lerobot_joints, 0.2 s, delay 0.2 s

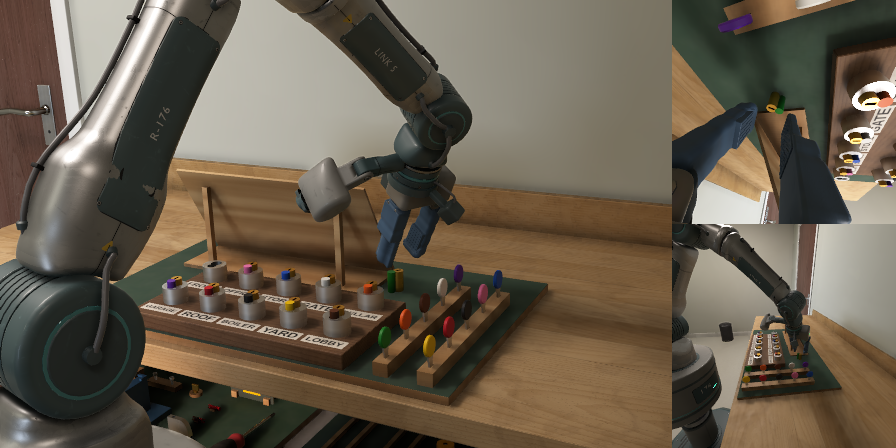R joints -4 29 102 35 49 -101, 586 147 76, 6 44 -90, -99 15 1, 35. Torso joints 114. Camera -228 -723 498, 61 74 -30, 76 -65 -5
{"j1.pos": -4.0, "j2.pos": 28.7, "j3.pos": 102.3, "j4.pos": 35.5, "j5.pos": 48.8, "j6.pos": -101.3, "grip.pos": 39, "t1.pos": 114.2}

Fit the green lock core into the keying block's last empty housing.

{"j1.pos": -3.8, "j2.pos": 29.0, "j3.pos": 102.6, "j4.pos": 36.3, "j5.pos": 48.2, "j6.pos": -102.1, "grip.pos": 39, "t1.pos": 114.2}
